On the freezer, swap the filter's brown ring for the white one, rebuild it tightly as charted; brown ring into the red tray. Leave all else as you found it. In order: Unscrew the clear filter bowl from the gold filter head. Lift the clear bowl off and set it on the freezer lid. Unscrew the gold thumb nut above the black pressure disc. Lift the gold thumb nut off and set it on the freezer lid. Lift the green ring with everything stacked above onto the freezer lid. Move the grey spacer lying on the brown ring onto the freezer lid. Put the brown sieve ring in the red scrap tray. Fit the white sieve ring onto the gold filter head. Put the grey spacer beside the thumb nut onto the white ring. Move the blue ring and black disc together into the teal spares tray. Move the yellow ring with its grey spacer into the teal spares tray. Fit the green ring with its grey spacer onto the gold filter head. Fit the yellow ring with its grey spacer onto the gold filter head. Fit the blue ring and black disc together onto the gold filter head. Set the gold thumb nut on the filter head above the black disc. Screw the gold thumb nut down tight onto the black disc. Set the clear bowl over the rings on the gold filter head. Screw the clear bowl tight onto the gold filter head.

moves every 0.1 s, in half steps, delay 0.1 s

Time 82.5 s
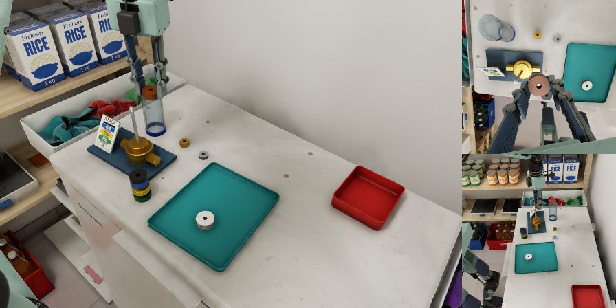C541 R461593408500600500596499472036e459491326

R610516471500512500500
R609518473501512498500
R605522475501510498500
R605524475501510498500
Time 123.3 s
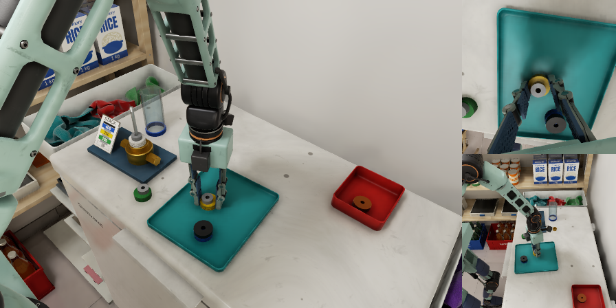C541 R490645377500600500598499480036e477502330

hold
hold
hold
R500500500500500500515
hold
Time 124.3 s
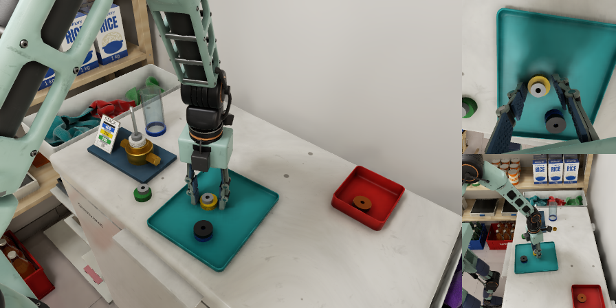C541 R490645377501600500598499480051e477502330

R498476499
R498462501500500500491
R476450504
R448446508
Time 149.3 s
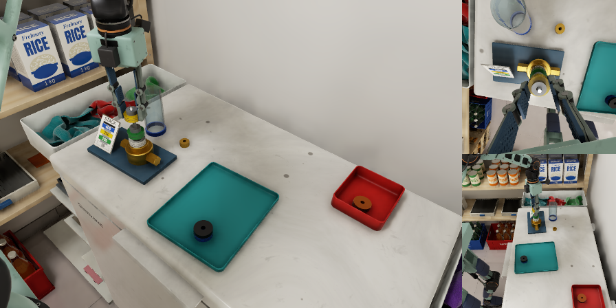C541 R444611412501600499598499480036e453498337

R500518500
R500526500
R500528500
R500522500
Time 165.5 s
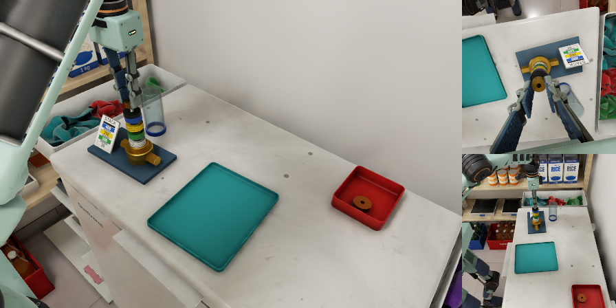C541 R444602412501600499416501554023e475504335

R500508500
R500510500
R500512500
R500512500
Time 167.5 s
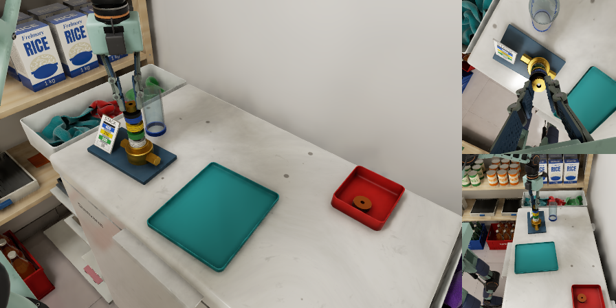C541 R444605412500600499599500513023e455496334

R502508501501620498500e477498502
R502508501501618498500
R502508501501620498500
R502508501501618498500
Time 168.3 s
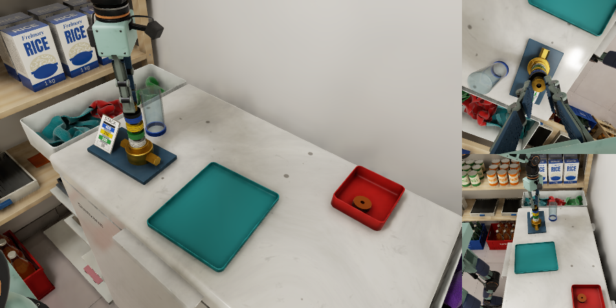C541 R444605412500600499495499400023e444494335

R502508499501612498513
R502508499501572498500
hold
R499500502501504498500
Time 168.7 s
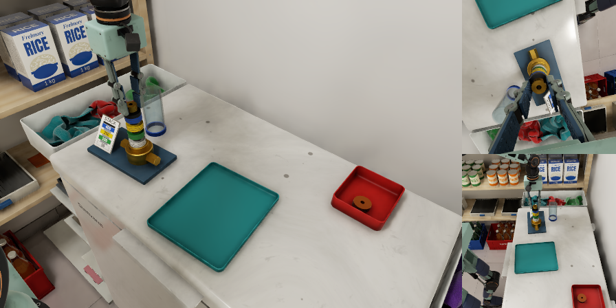C541 R445606412500600499436500423036e439495335

R500498500501492498500
R500500500500452500500
R500500500500408500500
R502498501500386500500
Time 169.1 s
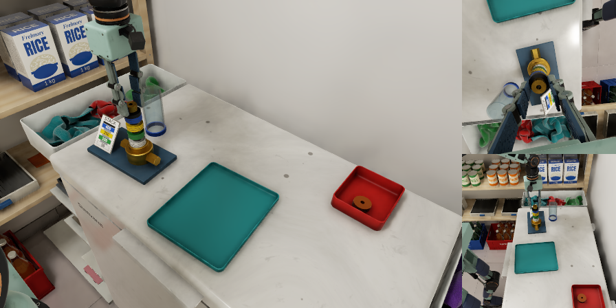C541 R445606412501600499456500410036e439494335

R500498500498382501500
R500500500498384501500
R500502500500382500500
R500500500500382500500
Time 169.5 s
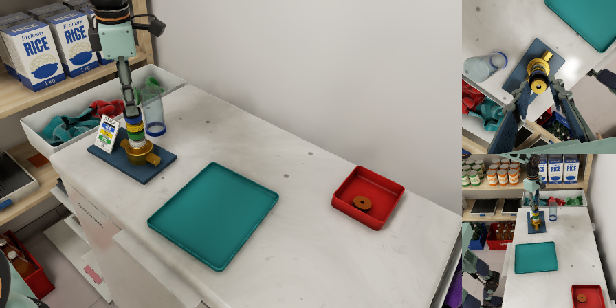C541 R445606412501600499541499409036e445495335

R500498500498384499500
R500500500498382501500
R500500500499382502500e537506500
R502500501500384500500
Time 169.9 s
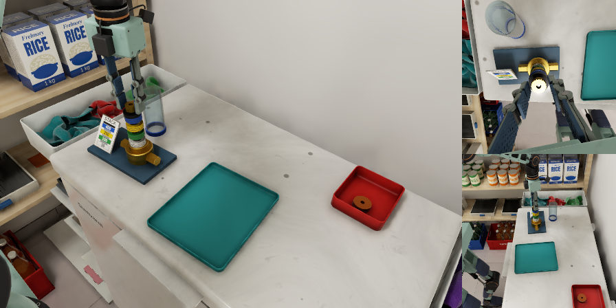C541 R444605412501600499596499473036e451495334

R500500500498382499500
R498500499498384499500
R500500500498382501500
R502500501498382501500
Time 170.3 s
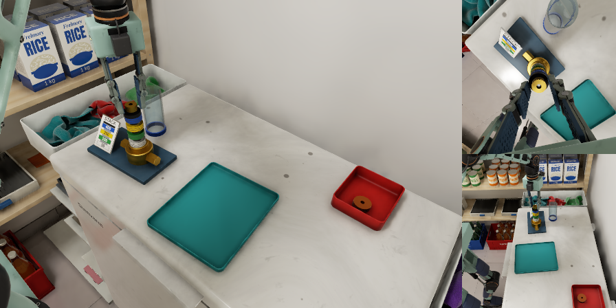C541 R444605412501600499582499557036e458497334

R501500502499384502500
R500500500500382500500
R499500498498382499500e539518503
R498500499498382499500
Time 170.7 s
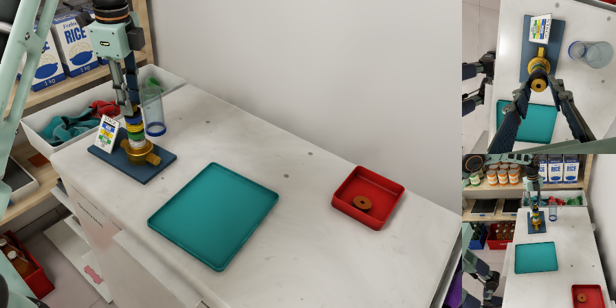C541 R444605412501600499508500600036e464499335

R502500501498382501500
R500500500499382502500
R500500500499392502464
R500500500500432500500
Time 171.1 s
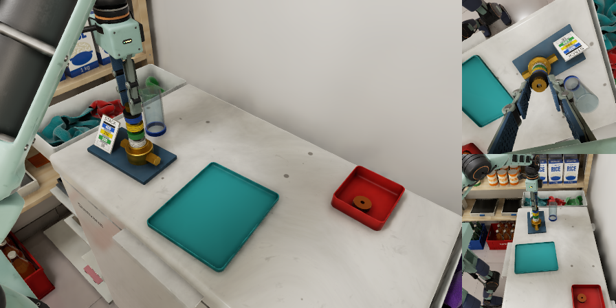C541 R444605412501600500429501570036e473503335

R500500500500476500500
hold
hold
hold
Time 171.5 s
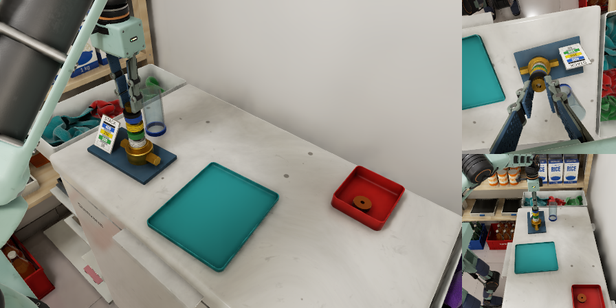C541 R444605412500600500416500554023e475505335

R501500498498508499500
R501500498500548500500
R501502498500592500500
R501502498501616498500
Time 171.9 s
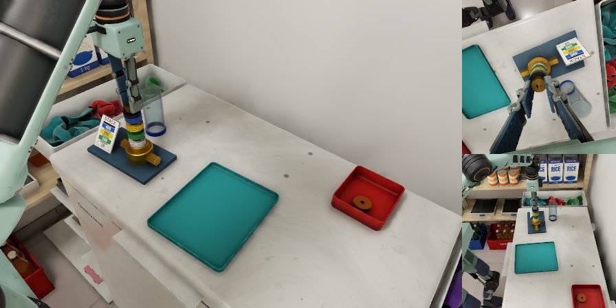C541 R444605412500600500431500573023e474504335

R501502498501620498500
R500502500500618500500
R500502500501616498500
R500502500501616498500
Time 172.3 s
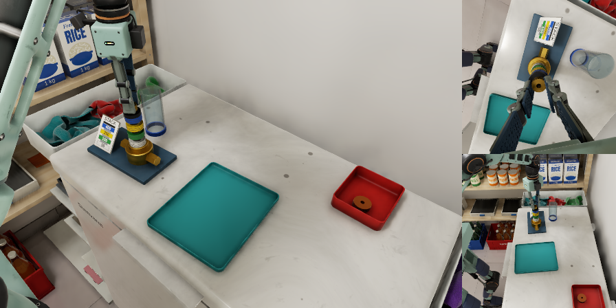C541 R444605412500600499512501599023e466500335

R500502500502620499500
R500502500502618499500
R500500500502616499500
R500500500501618498500e473492499
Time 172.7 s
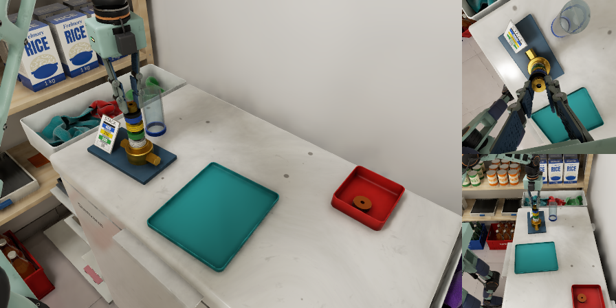C541 R444605412500600499584500554023e459497334

R499500502501616498500
R499500502501618498500
R501502502501616496500
R502502501501618496500
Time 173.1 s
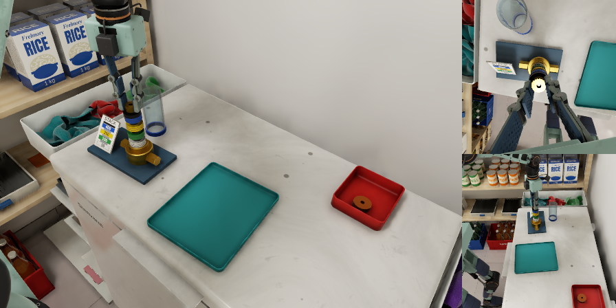C541 R444605412500600499595500469023e453496334

R502502501501618498500
R502502501501616498500
R502502501501618498500
R502502501501618498500
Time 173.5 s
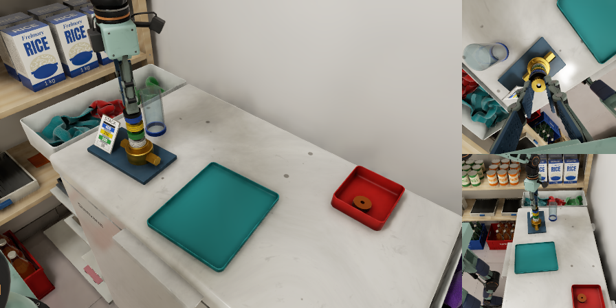C541 R444605412500600499537499407023e447495334

R502502501501616498500
R502502501501618498500
R502502499501610498513
R502502499501568498500
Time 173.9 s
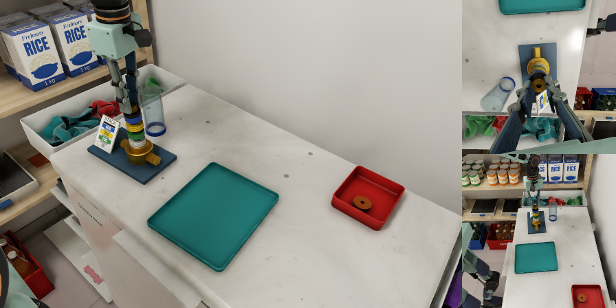C541 R444605412500600500453499412024e440494335

R500500500501524498500
hold
hold
hold
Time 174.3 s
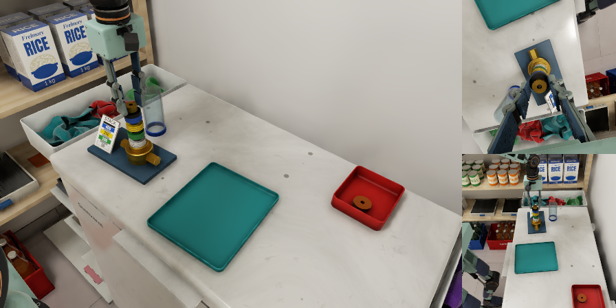C541 R445605412501600500436500423036e438494335

R500500500498450499500
R500500500498402499500
R500500500500384500500
R500500500499382502500
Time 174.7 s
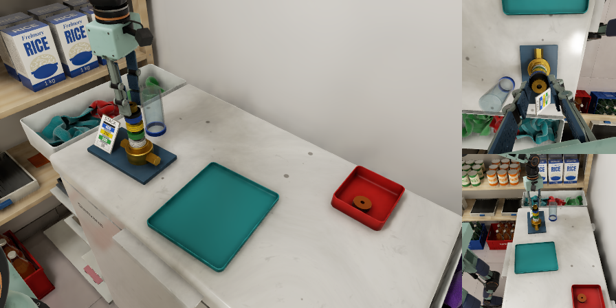C541 R445605412501600499477500403036e440494335

R500500500498382501500
R500502500498382499500e535504500
R500500500500382500500
R500498500499384502500
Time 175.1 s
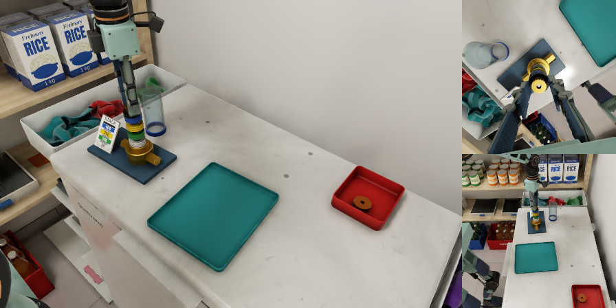C541 R444606412501600499560499420036e447495335

R500500500498382501500
R500500500498382499500
R500500500500382500500
R500500500499384502500
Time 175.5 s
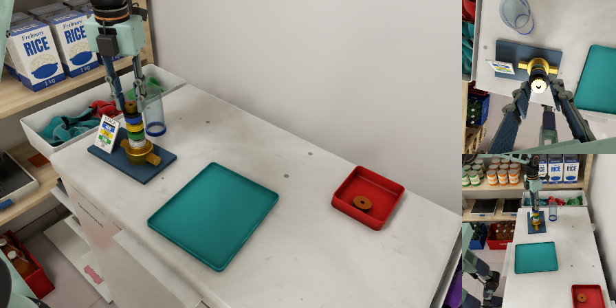C541 R444605412501600499600499496036e453496334

R500502500498384501500
R500500500498382499500
R500500500498382499500
R500500500498382501500
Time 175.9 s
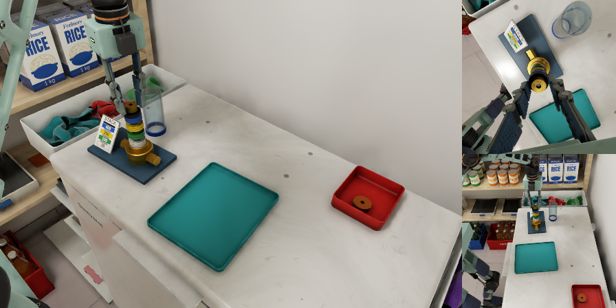C541 R444605412501600499567500574036e459497334

R500500500498384501500
R500502500499382502500e539516503
R500500500500384500500
R502500501500384500500
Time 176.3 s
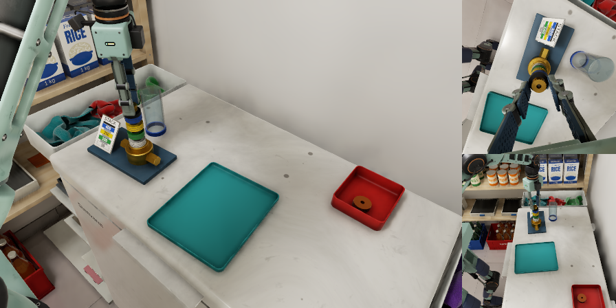C541 R444605412501600499486501599036e467500335

R500500500498382499500
R500502500498392501464
R500500500499432502500
R500500500500476500500
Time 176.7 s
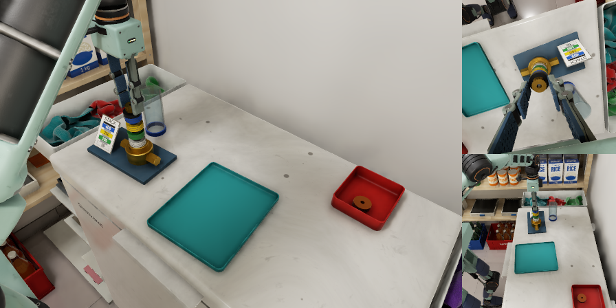C541 R444605412500600499419501558033e474504336

hold
hold
hold
R501500498500508500500
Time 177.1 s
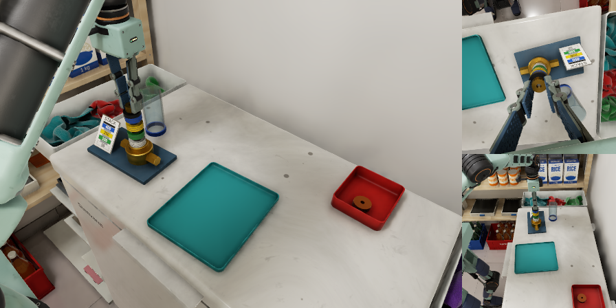C541 R444605412501600499416501554023e474505336

R501500498500548500500e492494498
R501500498500594500500
R501500498502616501500
R501500498502618499500
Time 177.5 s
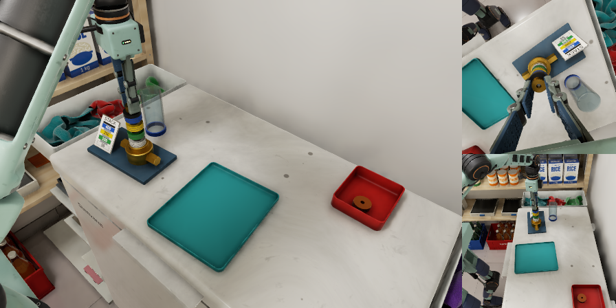C541 R444605412500600499449501586023e472503335

R500500500501618498500
R500500500501620498500
R500500500502618499500
R500500500502616499500
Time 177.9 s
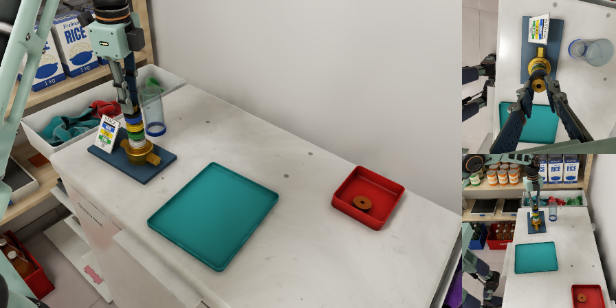C541 R444605412500600499534501594023e465499335

R500500500501616498500
R500500500501618498500
R500500500501618498500
R500500500501618498500
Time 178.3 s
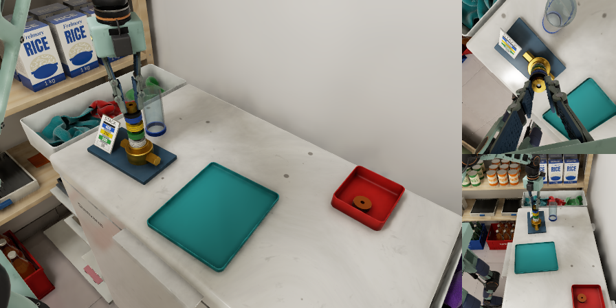C541 R444606412500600499594501534023e457497334

R500500500501616496500
R500500500501616496500
R502500501501616498500
R502500501501618498500
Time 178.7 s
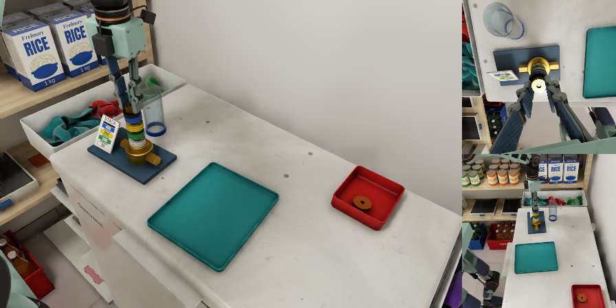C541 R444606412500600499586500449023e451495334

R502500501501618498500e477498500
R502500501501616498500
R502500501501616498500
R502500501501618498500
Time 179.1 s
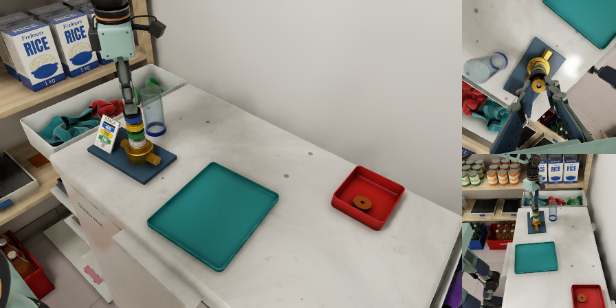C541 R444606412500600499516500401023e445495334

R502500501501618498500
R502500501499608498513
R502500499499568498500
R498502499501524498500
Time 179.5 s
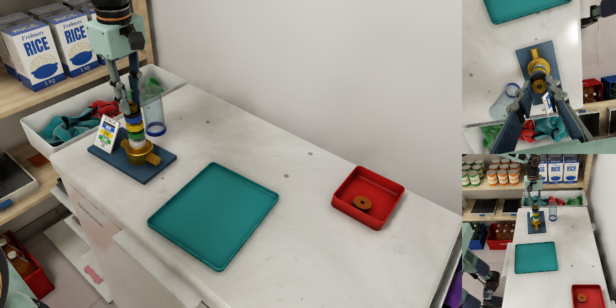C541 R445605412500600499439499421031e439495335

hold
R500500500500490500500
R500500500500450500500
R500500500500408500500
